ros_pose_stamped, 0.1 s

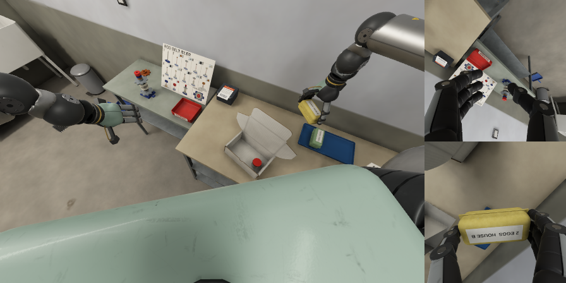R 461 -543 267, -1 -9 -100, 100 -2 -1, 119, tips 0 -71 146, 23 65 147, 0 65 148, -23 65 147. L 519 249 313, 50 -19 -84, -1 97 -22, 44, tips 0 32 145, 23 -31 147, 0 -30 146, -23 -30 146. Base. Head -11 62. Camera 119 -13 770, 46 -9 -88, -18 -98 0
right_pose: {position: {x: 0.4611, y: -0.5435, z: 0.2667}, orientation: {x: 0.713, y: 0.700, z: -0.035, w: 0.026}}
right_gripper: {position: 0.1187}
right_thumb: {thumb_x: 0.0000, thumb_y: -0.0710, thumb_z: 0.1458}
right_index: {index_x: 0.0230, index_y: 0.0654, index_z: 0.1471}
right_middle: {middle_x: 0.0000, middle_y: 0.0654, middle_z: 0.1475}
right_ring: {ring_x: -0.0230, ring_y: 0.0655, ring_z: 0.1473}
left_pose: {position: {x: 0.5191, y: 0.2491, z: 0.3128}, orientation: {x: -0.034, y: 0.960, z: -0.108, w: 0.258}}
left_gripper: {position: 0.0445}
left_thumb: {thumb_x: 0.0000, thumb_y: 0.0319, thumb_z: 0.1451}
left_index: {index_x: 0.0230, index_y: -0.0308, index_z: 0.1468}
left_middle: {middle_x: 0.0000, middle_y: -0.0303, middle_z: 0.1463}
left_ring: {ring_x: -0.0230, ring_y: -0.0301, ring_z: 0.1465}
base: {forward: 0.0000, left: 0.0000, turn_left: 0.000}
head: {pan: -0.185, tilt: 1.080}

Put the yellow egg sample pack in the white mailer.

right_pose: {position: {x: 0.4612, y: -0.4988, z: 0.2984}, orientation: {x: 0.664, y: 0.747, z: -0.033, w: 0.021}}
right_gripper: {position: 0.1041}
right_thumb: {thumb_x: 0.0000, thumb_y: -0.0635, thumb_z: 0.1482}
right_index: {index_x: 0.0230, index_y: 0.0584, index_z: 0.1485}
right_middle: {middle_x: 0.0000, middle_y: 0.0615, middle_z: 0.1486}
right_ring: {ring_x: -0.0230, ring_y: 0.0601, ring_z: 0.1488}
left_pose: {position: {x: 0.5185, y: 0.2494, z: 0.3132}, orientation: {x: -0.034, y: 0.959, z: -0.108, w: 0.258}}
left_gripper: {position: 0.0450}
left_thumb: {thumb_x: 0.0000, thumb_y: 0.0323, thumb_z: 0.1452}
left_index: {index_x: 0.0230, index_y: -0.0315, index_z: 0.1466}
left_middle: {middle_x: 0.0000, middle_y: -0.0304, middle_z: 0.1463}
base: {forward: -0.0002, left: 0.0000, turn_left: 0.000}
